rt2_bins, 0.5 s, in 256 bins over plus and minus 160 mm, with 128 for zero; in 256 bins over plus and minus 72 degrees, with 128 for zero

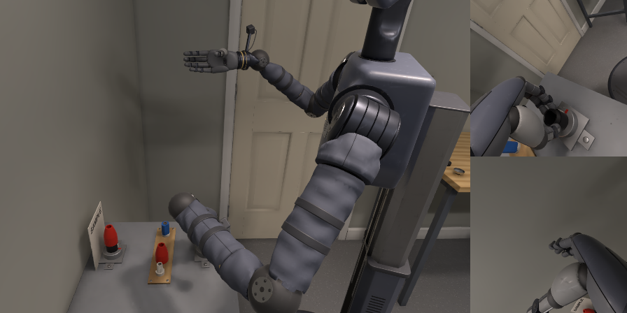R 537 -177 518, 27 95 17, 95 -23 -19, 96, tips 15 -12 123, 21 106 124, 4 106 125, -13 107 122, -28 104 102. L 398 125 58, 5 -5 -100, 11 99 -5, 22, tips 15 -27 124, 23 -63 125, 5 -64 124, -10 -43 56, -22 -42 51. Base. Camera 144 831 741, 22 -85 -47, -96 -28 6

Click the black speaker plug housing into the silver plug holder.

0 128 128 128 128 128 128 0 128 128 128 128 128 128 128 128 128 128 128 128 128 128 128 129 128 142 128 128 128 238 128 128 128 128 128 128 128 128 128 128 128 128 128 128 128 128 128 128
